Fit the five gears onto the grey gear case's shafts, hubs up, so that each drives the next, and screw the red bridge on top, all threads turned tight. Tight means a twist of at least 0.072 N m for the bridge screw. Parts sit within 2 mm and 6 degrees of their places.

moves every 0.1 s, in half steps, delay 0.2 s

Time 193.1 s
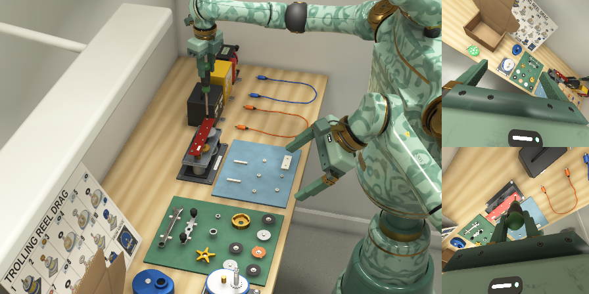C539 R493778684500600500563500578032e561740700 L543723505433573510491479597110e622719453

R509494493
R504498498
hold
hold
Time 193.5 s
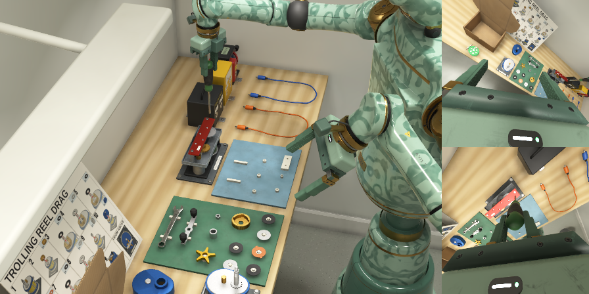C539 R494777682500600500563500578032e562739702 L543723505433573510491479597110e622719453

R499480492500496500500
R494464480500492500500
R483470451500482500500
R474486420500472500500
R466498405500466502500e455510432
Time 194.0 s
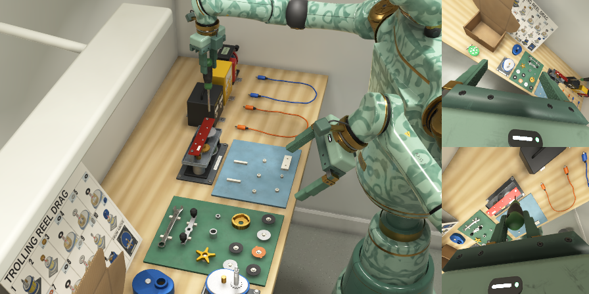C539 R493772679500600500559500580032e559737699 L543723505432573510491479597110e622719453

R466504401500464502500e456514424
R469508407500468500500
R472514416500470500500
R482522443500480502500
